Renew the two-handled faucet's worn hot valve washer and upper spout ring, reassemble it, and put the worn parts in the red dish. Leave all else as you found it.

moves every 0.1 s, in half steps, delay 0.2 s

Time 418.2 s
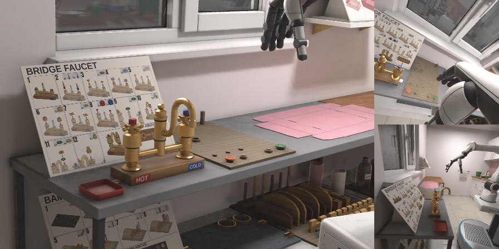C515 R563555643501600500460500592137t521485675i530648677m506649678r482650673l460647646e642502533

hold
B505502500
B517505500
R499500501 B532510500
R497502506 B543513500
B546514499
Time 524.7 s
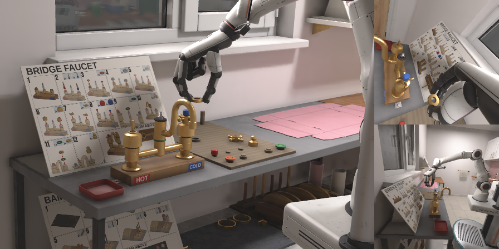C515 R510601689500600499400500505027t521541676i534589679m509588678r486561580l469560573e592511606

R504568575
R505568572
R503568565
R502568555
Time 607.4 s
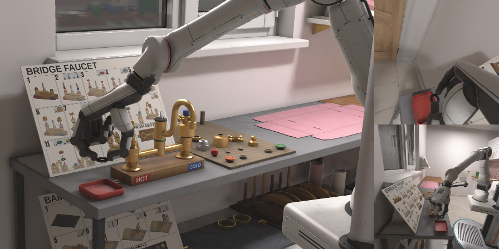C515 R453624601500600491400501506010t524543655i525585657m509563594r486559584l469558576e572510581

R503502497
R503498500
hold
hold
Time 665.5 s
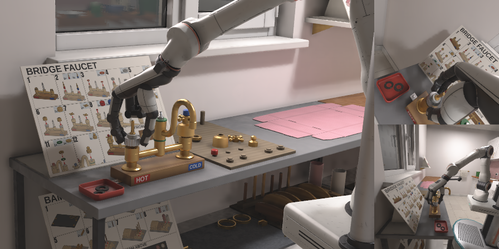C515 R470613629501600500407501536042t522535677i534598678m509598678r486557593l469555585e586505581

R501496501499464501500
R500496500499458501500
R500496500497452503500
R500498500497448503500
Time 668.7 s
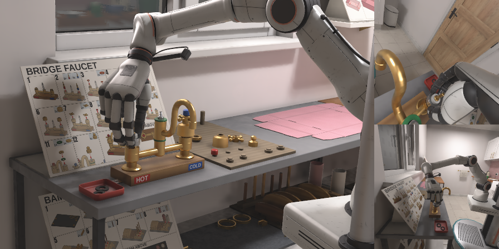C515 R469613629501600500455500411031t520539677i534591679m509591678r486557590l470556581e560527605

R506496500503566503500r499501496l500501497
R506496500503566503500r499501496l500501497
R504496499503566503500
R504496499501566501500r500501497l500501497
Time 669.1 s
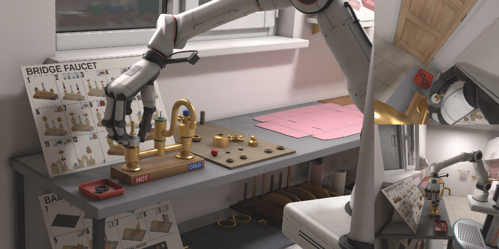C515 R469613629501600499418501443031t521539677i534591679m509591678r486558585l470558576e571516598

R504496499501564501500
R504496499503560503500t503513497i498492498r500502498l500501498
R504496499504556502500
R504498499503548500500r499502498
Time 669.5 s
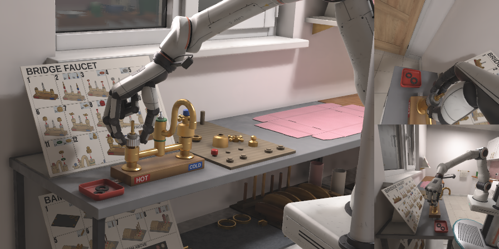C515 R469613629501600499401501488031t521539677i534591679m508591678r486559581l469559573e580509590

R504498499503540500500
R504498499503538500500
R503498497503536500500
R503498497501536499500
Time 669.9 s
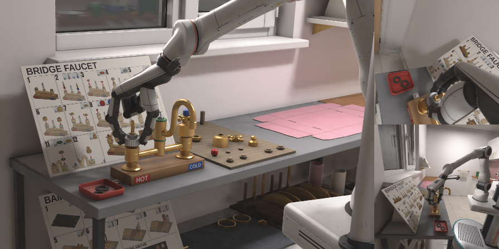C515 R470613629500600499403500526031t521539677i534592679m508591678r485561579l469559572e586505583

R503498497501536499500
R504498499501534499500
R504498499501534499500
R503498497501540499500
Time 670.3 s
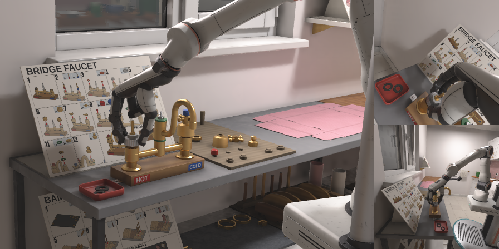C515 R470613629500600499412500548031t521539677i534592679m508591678r485561579l469559572e586504581

R503498497501542499500
R501498499501546499500
R503498500501556499500
R503498500503564497500
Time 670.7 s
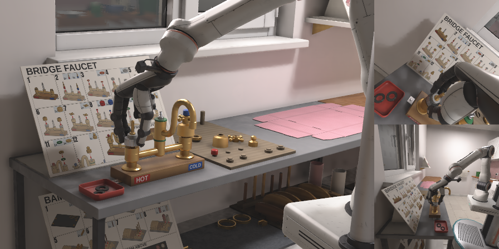C515 R470613629499600499433501574031t521539677i534592679m508591678r485561579l469559572e584505578

R501498499503564497500
R501498499501566499500
R501498499500566497500
R501498499500566497500
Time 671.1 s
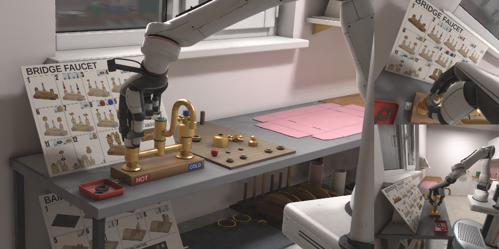C515 R470613629499600499476500597031t522539677i534592679m508590678r485561579l469559572e576508577

R503500500500564497500
R504500499500562497500
R501498499500550497500
R501500499500536497500
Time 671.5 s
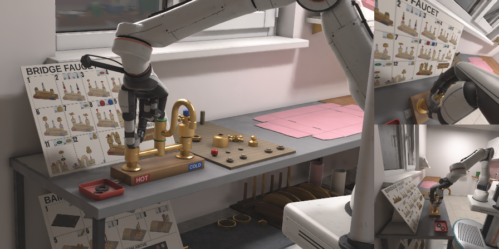C515 R470613629499600500523500597031t522539677i534591679m508590678r485561579l469559572e564515577

R503500500499518499500
hold
Rt502512497m500497498
Rm500497499
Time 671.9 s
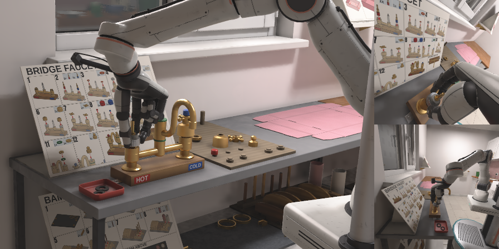C515 R470613629500600500539500592031t521539677i534591679m508590678r485561579l469559572e559519578

Rt501508498i499495498m500498499
Rt500502500i500499500m500499500
R503498500500496500500t500499500i500501500m500501500
R503498500500482500500t500499500i500502500m500502500
R503498500500466500500t500499500i500502500m500502500
R503498500500450500500t500498500i500503500m500503500
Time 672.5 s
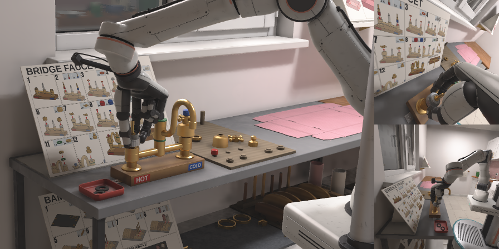C515 R470613629500600500537500593034t521537677i534593679m508591677r485561579l469559572e559518578

R503496500501440501500t500496500i500506500m500505500r500499502l500499502
R503496500500436503500t500497500i500504500r501496505l501496504
R501494499500434503500t500499500r500498508l500498506
R500494500500434503500t500501500r500499505l502497506
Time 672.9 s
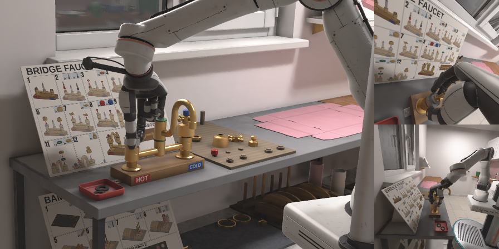C515 R470614629501600500492500600043t521534677i534599679m508596677r486559582l469558574e571511577

R500496500500434503500r500500503l501499507
R503496500500436503500t500501500m501501501r500500503l501499506
R503496500500438503500r500500503l501500503
R503496500498446504500i500499499r500500503l500500502
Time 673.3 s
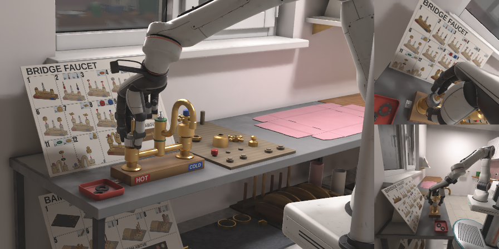C515 R470614629502600500446501584043t521534677i534599679m509597678r486557589l470555583e581506578

R501496501498454504500r500500503
R501494501500456503500r500500503
R501496501499462501500
R501496501499464501500
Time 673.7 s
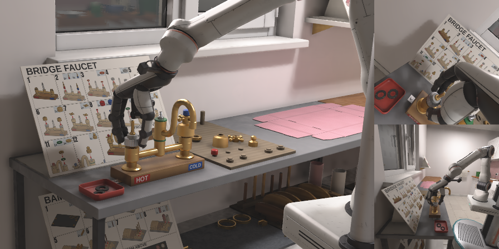C515 R470613629501600500419501558042t521535677i534597678m509598678r486557593l469555585e586504579

R501496501497466503500
R501496501497466503500
R501498501500464503500
R500498500499464501500
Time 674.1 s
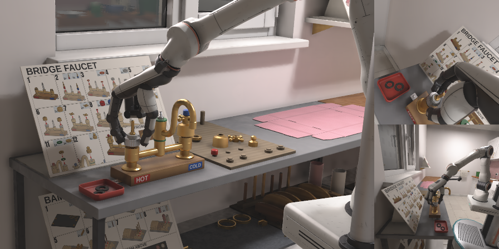C515 R470613629501600500407501538042t521535677i534597678m509598678r486557593l469555585e586505581

R501498499499464501500
R501496499499458501500
R500496500497452503500
R500498500497446503500
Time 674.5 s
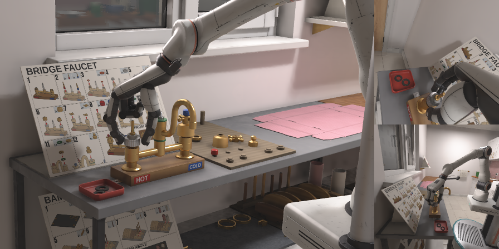C515 R470613629501600501401501511042t521535677i534597678m509598678r486557593l469555585e585505584

R500498500499440501500
R500496500497436500500
R500498500497434500500
R500498500497434500500
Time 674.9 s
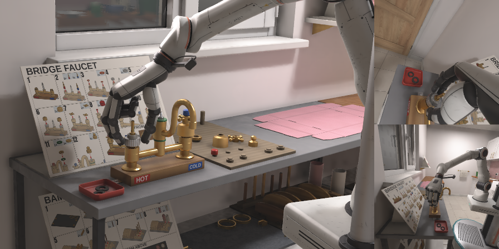C515 R469613629500600501405500469042t521535677i534597678m509598678r486557593l469555585e580509590

R501498499497436500500
R501498499497436500500
R501500499499436499500
R501500499497434497500
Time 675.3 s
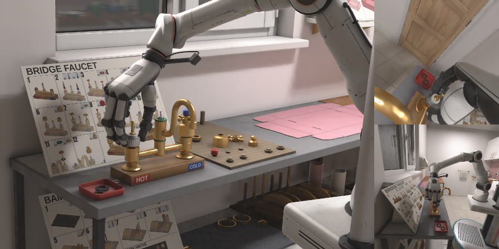C515 R469613629499600501435500424042t521535677i534598678m509598678r486557593l469555585e568519600

R501500499497434497500
R501500499500438497500
R500498497500450497500
R500498497499468496500
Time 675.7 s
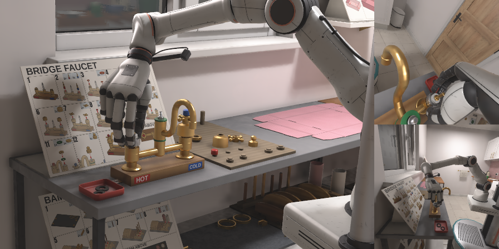C515 R469613629498600500479500402042t521535677i534598678m509598678r486557593l469555585e556531606

R503500497499484496500
R503500497
hold
hold
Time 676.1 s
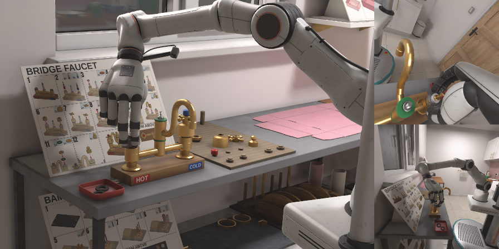C515 R469613629500600500494500400042t521535677i534598678m509598678r486557593l469555585e552537607

Rt500505500i500497501m500494500
Rt500506500i500496501
Rt500505500i500495500m500494499
R503496497500504500500t500500499i500493499m500494499
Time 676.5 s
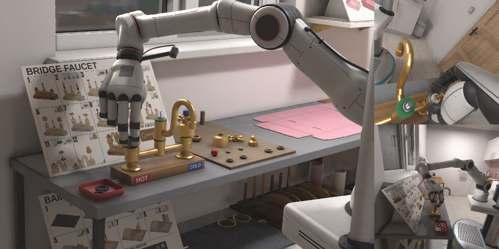C515 R469613629500600500494500400035t521538677i534595679m509593678r486557593l469555585e552537607

R503496497500516500500i500493500m500499500
R503494500501530501500t500506499i499498500m499499500l501501499
R504494502501546501500t501512498i499498499m499498499r500500497l501501497
R504496502500558503500t502516497i499496498m500495498r500500496l501501496
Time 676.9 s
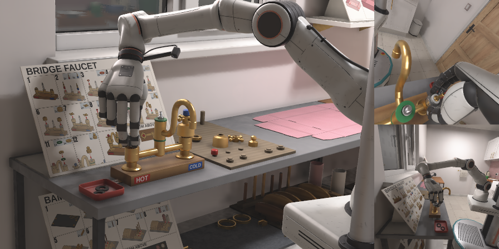C515 R469613629501600500486500401033t521537676i534590679m509591678r486557593l469555585e553536607

R503496500500564503500i499494498r500500496l501501496
R504496499500566503500i499493498m500494498r500500496l501501496
R504496499500566503500r500500496l501501497
R504494499500566503500r500501496l500501497
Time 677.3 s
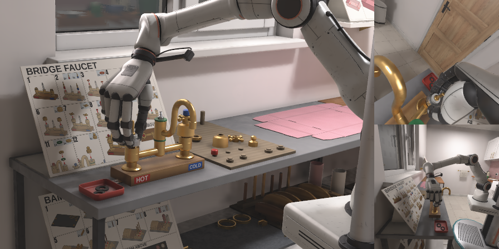C515 R469613629501600500440500420030t521540676i534591678m509591678r486557588l470557580e565521602

R504494499503566503500r500501496l500501497
R504496499503566503500
R504496499503566503500r499501496l500501497
R504496499501564501500
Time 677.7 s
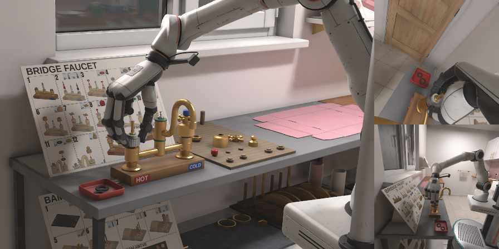C515 R469613629501600499412501452030t521540676i534591678m509591678r486558584l470558576e573514596

R504496499501560501500
R504496499503556500500t503513497r500502498l500501498
R504496499503550500500
R504496499504542502500
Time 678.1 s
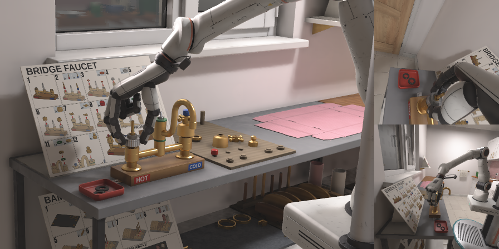C515 R470613629501600499400501503030t521540676i534592678m509591678r486559580l469559573e583507586

R504496499503538500500
R503496497503536500500
R501498499503536500500
R501498499503534500500
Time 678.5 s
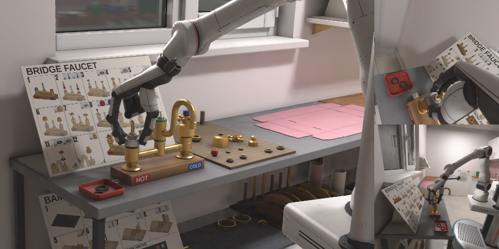C515 R470613629500600499405501532030t521540676i534592678m509591678r486561579l469560572e586505582

R503496500501534499500
R503498500501534499500
R501498499501538499500
R503498497501542499500
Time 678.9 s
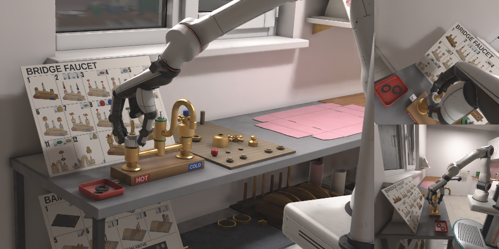C515 R470613629500600499415501553030t522540676i534592678m509591678r486561579l469560572e586504580

R503498497501544499500
R503498500501552499500
R503498500501560499500
R501498499503564497500
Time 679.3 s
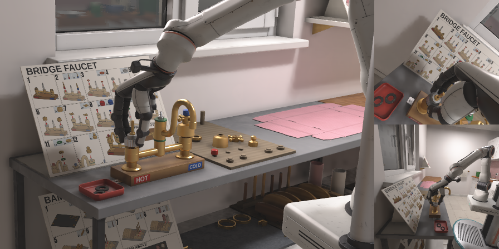C515 R470613629500600499440501580030t522540676i534592678m509591678r486561579l469560572e583505578

R501498499503566497500
R503498500501566499500
R503498500501566499500
R503498500500566497500
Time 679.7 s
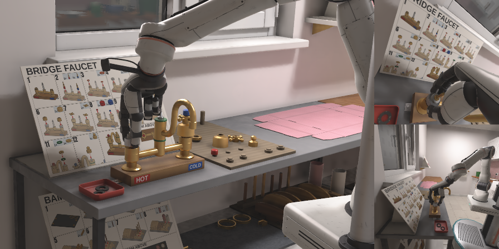C515 R470613629499600499485500599030t522540677i534592678m509590678r486561579l469560572e574509577

R503498500500564497500
R503498500500552497500
R503498500500538497500
R503498500499522499500
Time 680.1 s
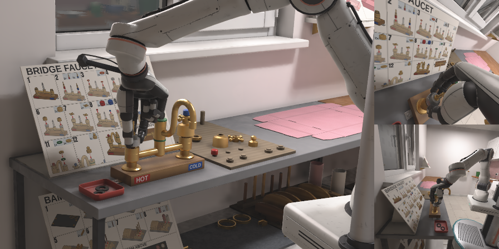C515 R470613629499600500530500595030t522540677i534592678m509590678r486561579l469560572e562516577

hold
hold
Rt501510498i499494498m500496498
R504498502501496499500t500503499i500498499m500498499
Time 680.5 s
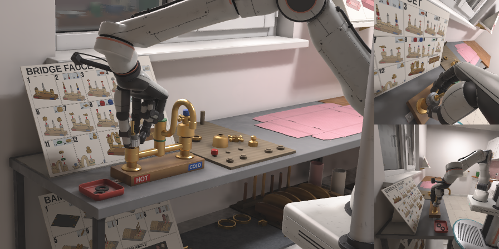C515 R470613629500600500539501592030t522540677i534592678m509590678r486561579l469560572e559519578

R504498502500484500500t500499500i500501500m500501500
R503498500500472500500t500499500i500502500m500502500
R503498500500454500500t500499500i500502500m500503500
R503498500500440500500t499499500i500503500m500503500
